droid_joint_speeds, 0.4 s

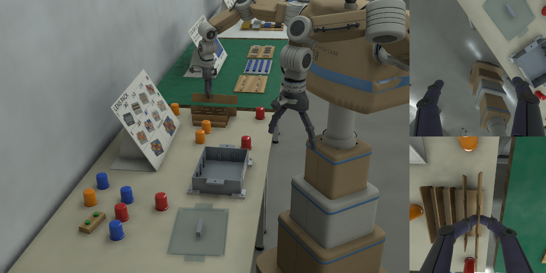R joints 97 82 -127 77 -59 7 -147, 259 -630 94, 1 -1 -100, -60 -80 0, 0, tips 0 -6 145, 0 7 145. L joints 126 28 -121 101 -71 28 -92, 401 247 307, 0 0 -100, 32 -95 0, 126, tips 0 75 146, 0 -74 147. Torso joints 592. Base. Camera 1103 1222 933, -36 -81 -46, -91 42 -4

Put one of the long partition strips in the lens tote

[0.08, 0.03, 0.08, 0.22, -0.14, -0.13, 0.25, 1.00, 0.000, 0.000, 0.000, 0.000, 0.000, 0.000, 0.00, 0.00, 0.00, 0.00, 0.00, 0.00, 0.00, 0.00, 0.000, 0.000, 0.000, 0.000, 0.000, 0.000, 0.000, 0.000, 0.000, 0.000]
